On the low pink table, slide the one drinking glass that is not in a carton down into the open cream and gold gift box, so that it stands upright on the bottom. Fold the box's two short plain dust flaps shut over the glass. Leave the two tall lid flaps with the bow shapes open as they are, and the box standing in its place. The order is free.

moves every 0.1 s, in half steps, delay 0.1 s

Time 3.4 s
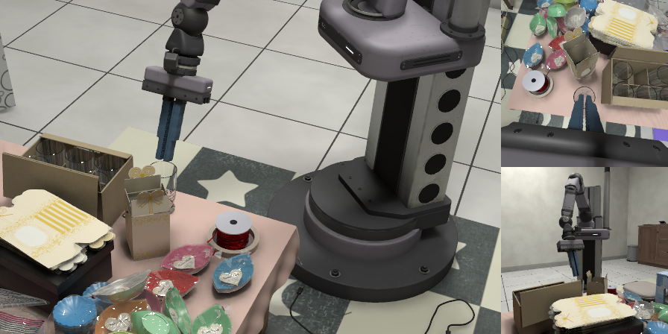C535 R466740597485591462407500537006e514608638

R494534491500500500508
R496520495
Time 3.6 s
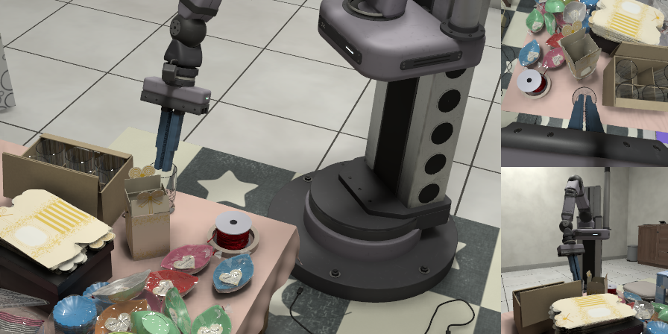C535 R466746595485591462407500537008e510613636

R498510499500500503526
R500504500
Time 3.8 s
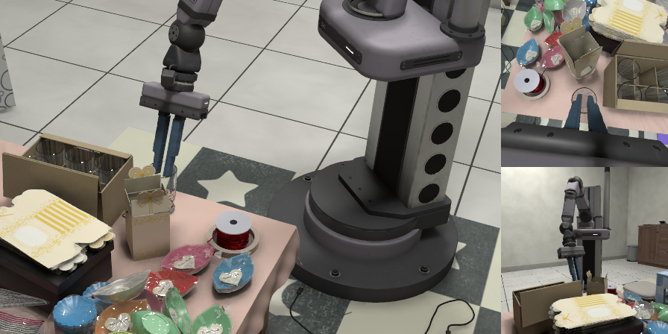C535 R465747595485591462407500537023e510614636

R500504500500500500500
hold
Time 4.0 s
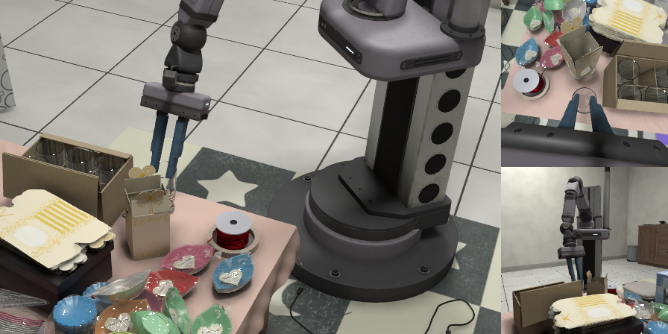C535 R465747595484591462407499537026e510614635

R500500500
R500478500501506498500
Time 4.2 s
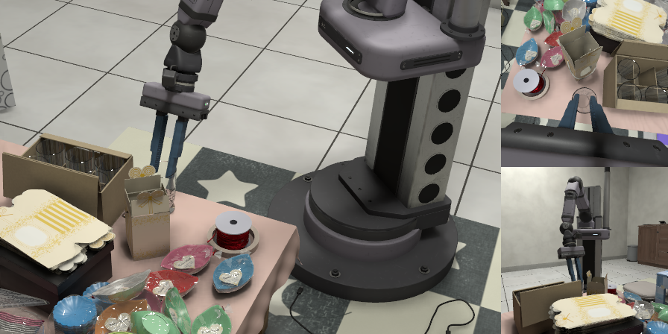C535 R465747595484591462407499537026e510614635

R500452500500514500500
R500424500500520500500
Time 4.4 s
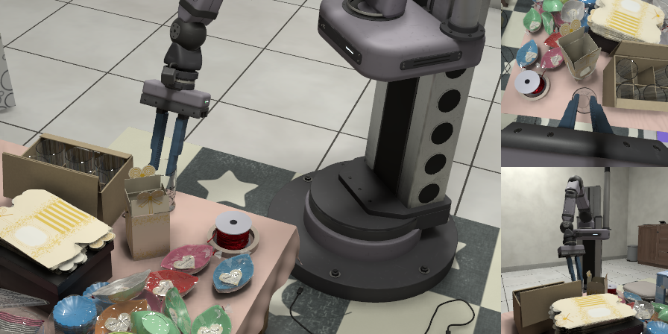C535 R465744595484591463408500540026e511613636

R502414501501522498500
R499414502500522500500
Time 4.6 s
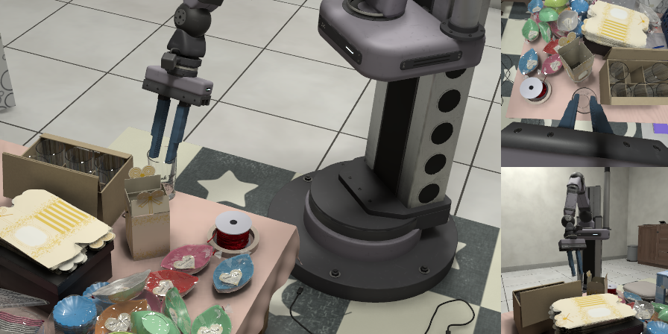C535 R465735595481591464412500547026e515607636

R500420500500520500500
R501428498501518498500
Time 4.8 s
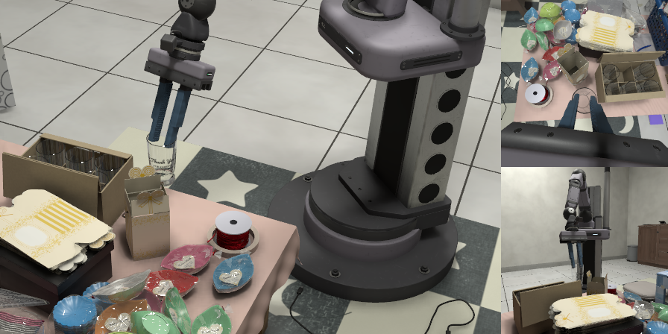C535 R465726595477591466416499554026e521600637

R498436496501520498500
R499446492500520500500
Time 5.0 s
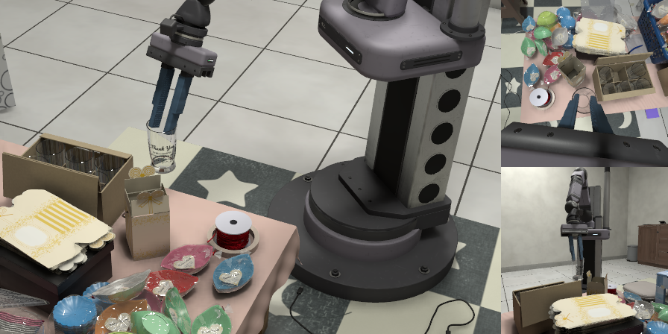C535 R465718595475591468420499560026e526595638

R498452486500520500500
R495460479500522500500
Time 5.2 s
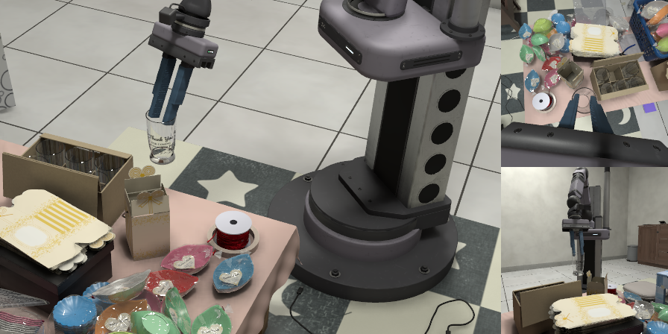C535 R465711593472591470426499567026e532591639

R493468475500522500500
R493474473500522500500
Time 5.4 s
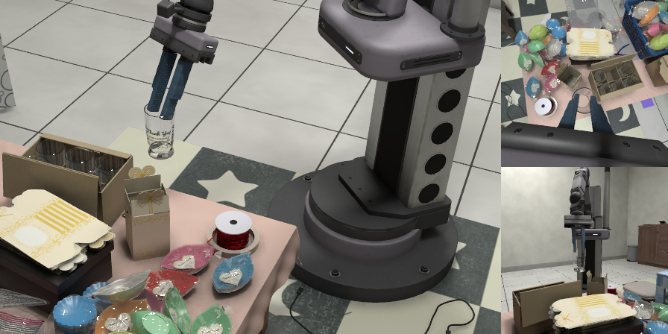C535 R464708591470591472430499571026e533590638

R494478468500522500500
R494484464500522500500
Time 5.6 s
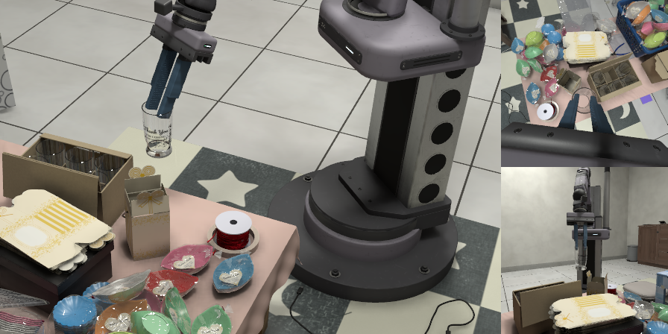C535 R464706588468591474436499577026e534590637

R492488460500522500500
R491492454500524500500
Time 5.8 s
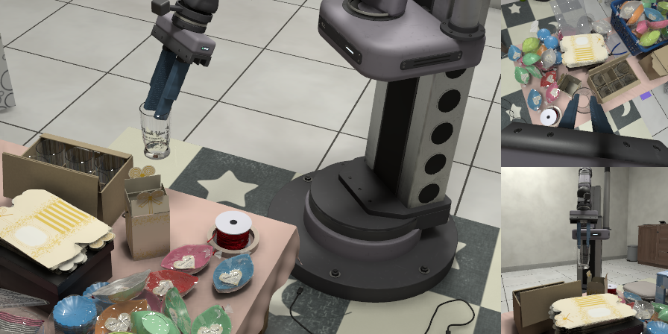C535 R463704582466591478444499583026e535591633

R490496449499528502500
R488500445499528502500
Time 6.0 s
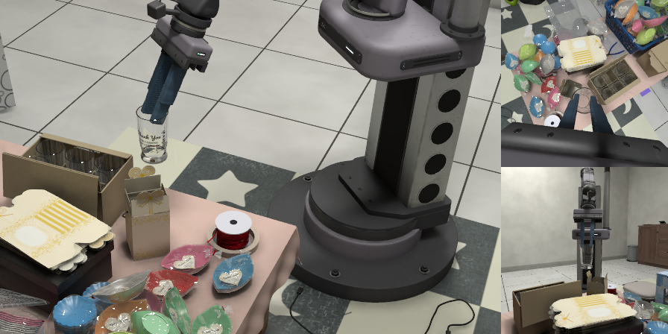C535 R462703578465592480450499586026e535592632

R490500446499526502500
R493500455497522500500
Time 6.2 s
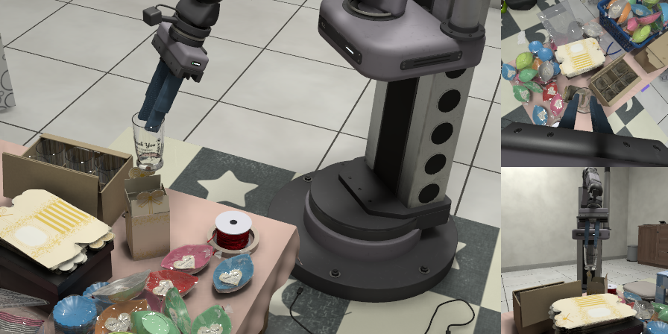C535 R461704572463591484459499591026e534594627

R496500465497518500500
R497500480500510500500
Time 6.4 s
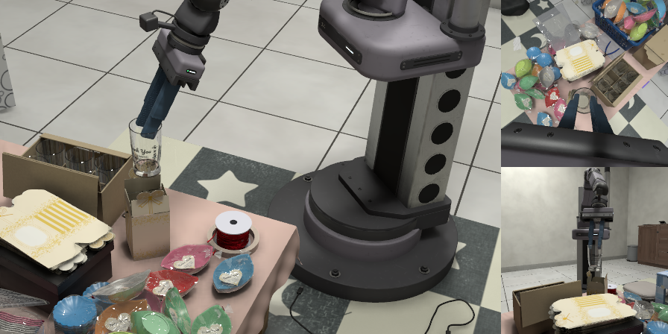C535 R461704568462591487466500594026e534597623

hold
hold
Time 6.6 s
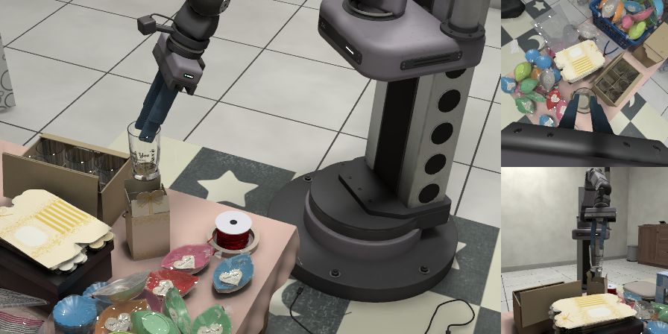C535 R460704566461591488469499595026e533598621

hold
hold
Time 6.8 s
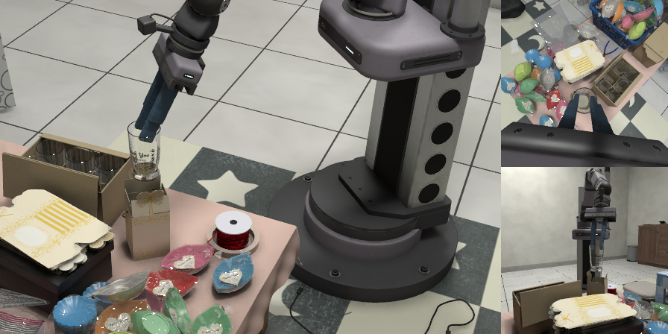C535 R460704566461591488469499595026e533598621

hold
hold
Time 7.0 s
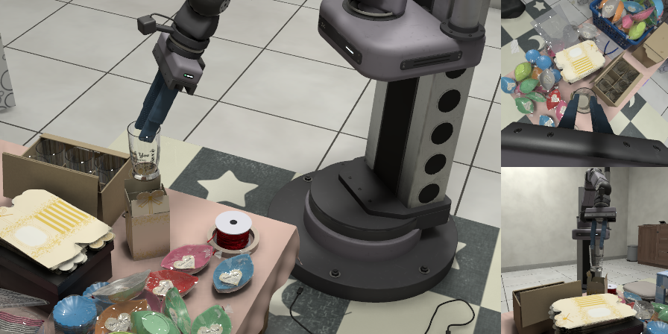C535 R460704566461591488469499595026e533598621

hold
hold
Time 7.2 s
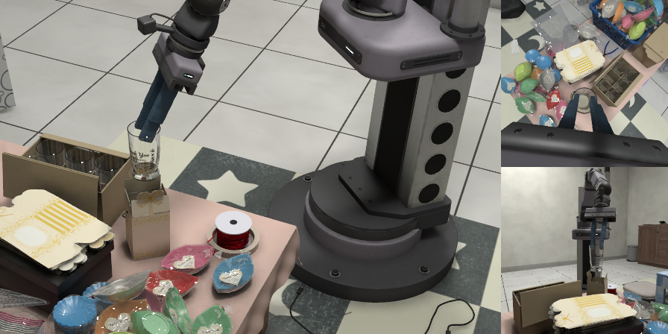C535 R460704566461591488469499595026e533598621

hold
hold
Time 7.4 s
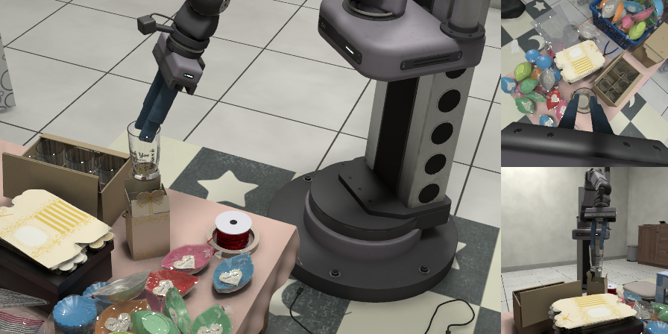C535 R460704566461591488469499595027e533598621

hold
hold
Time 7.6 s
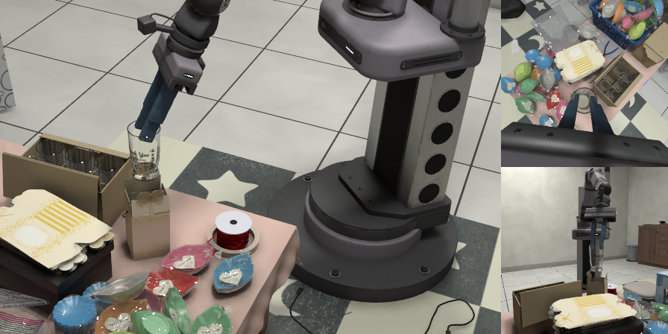C535 R460704566461591488469499595027e533598621

hold
hold
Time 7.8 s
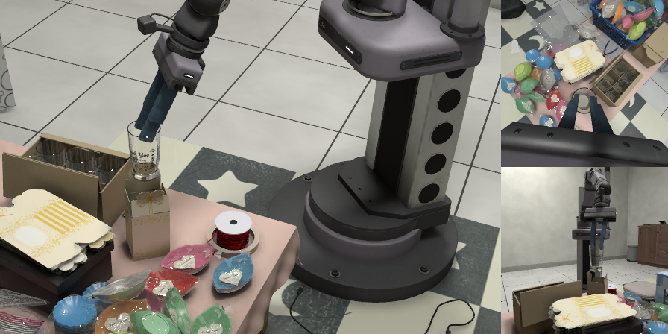C535 R460704566461591488469499595027e533598621

hold
R502502494
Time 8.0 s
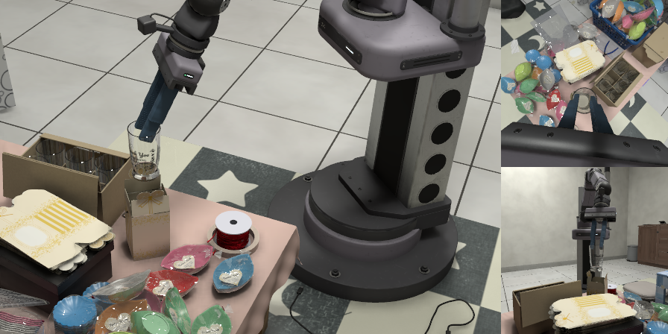C535 R460704566461591488469499595027e533598621

R504510491498500499500
R503526492
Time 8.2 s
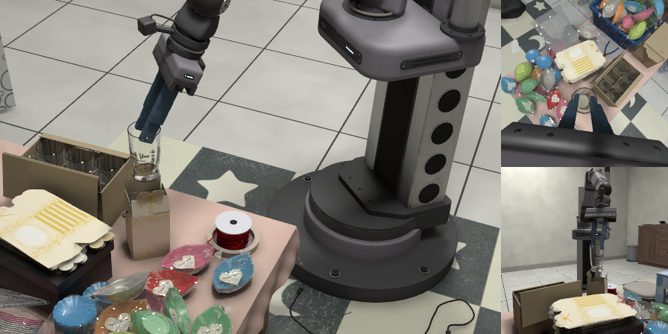C535 R461705565461591487469500595027e533599621

R500544497
R500562500
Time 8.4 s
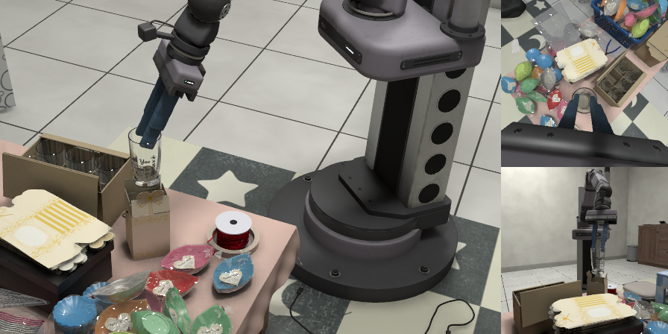C535 R461708565462591487469500595027e533600620

R500574500
R500582500
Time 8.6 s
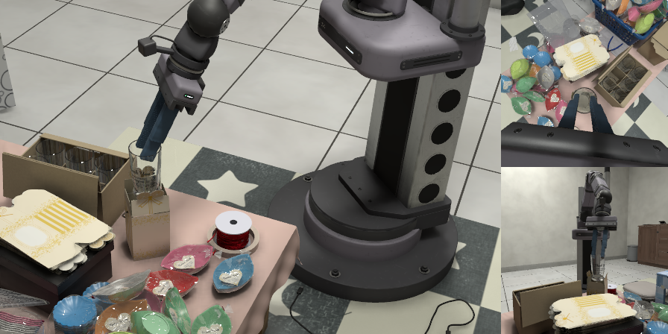C535 R461718564462592487469500595027e530605617

R500582500
R500576500
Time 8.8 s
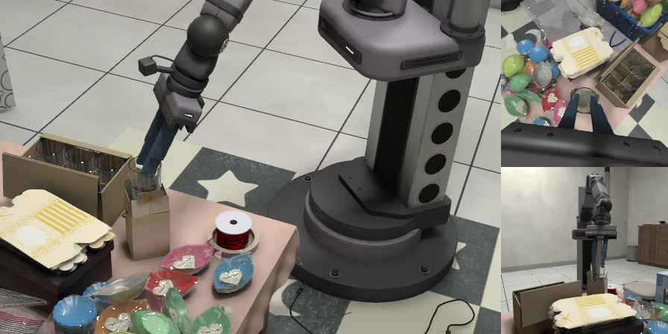C535 R461725565462592487469500595027e528607616

R500572500499500502500
R500560500
